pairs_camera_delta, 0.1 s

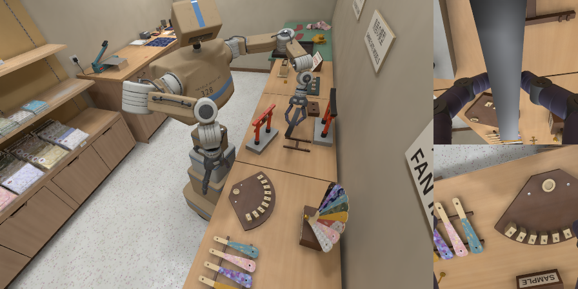R 1 130 779, 10 71 70, 61 -60 52, 126, tips 0 -74 146, 0 74 147. L 423 -121 1101, -9 92 39, 87 26 -41, 21, tips 0 19 145, 0 -19 146. Base. Camera 885, -10 -71 -70

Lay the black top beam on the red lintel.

R: position x=+0 y=+0 z=+0 rotation rx=-0.1 ry=+0.0 rz=+0.0 | L: position x=-48 y=-34 z=-17 rotation rx=+0.6 ry=+2.3 rz=+3.3 grip=-15 thumb thumb_x=+0 thumb_y=-23 thumb_z=-11 index index_x=+0 index_y=+34 index_z=-19 | base forward=+0 left=+0 turn_left=+0.0
